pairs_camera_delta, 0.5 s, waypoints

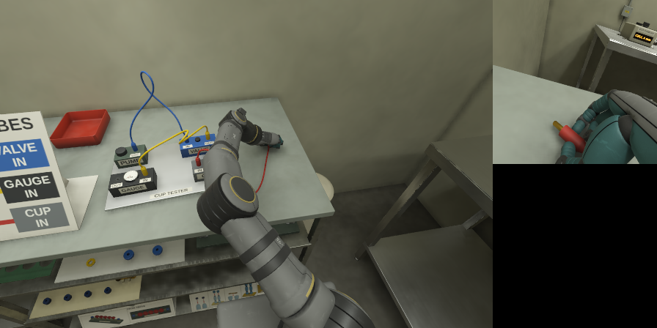R 87 -66 841, 11 28 95, 99 6 -13, 6, tips 15 25 90, 15 51 92, 5 37 62. Base. Head -10 46. Camera 558, 0 -69 -72

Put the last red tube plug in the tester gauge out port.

position x=-4 y=-9 z=-17 rotation rx=-0.8 ry=-1.0 rz=-1.1 grip=-6 thumb thumb_x=+2 thumb_y=+18 thumb_z=-9 index index_x=+3 index_y=-18 index_z=-10 middle middle_x=+0 middle_y=+0 middle_z=-5 | base forward=+0 left=+0 turn_left=+0.0 | head pan=+0.1 tilt=-0.1
